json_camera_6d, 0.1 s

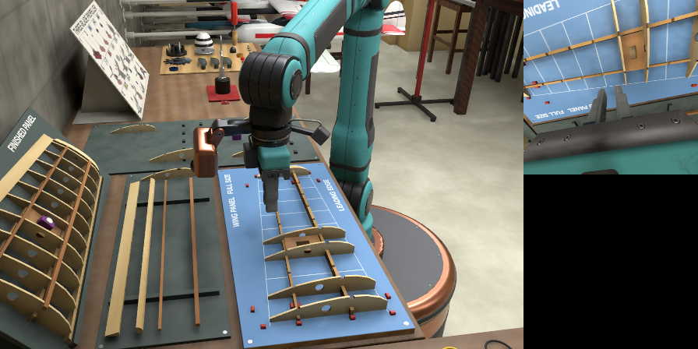R 16 48 878, 1 88 48, 14 48 -87, 16. Camera 538, 0 -87 -49
{"arm": {"position": [0.016, 0.048, 0.878], "rotation": [0.989, -0.076, 0.123, 0.145, 0.475, -0.868], "gripper": 0.016}}

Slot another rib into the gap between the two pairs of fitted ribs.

{"arm": {"position": [-0.018, 0.021, 0.926], "rotation": [0.989, -0.072, 0.127, 0.146, 0.480, -0.865], "gripper": 0.016}}
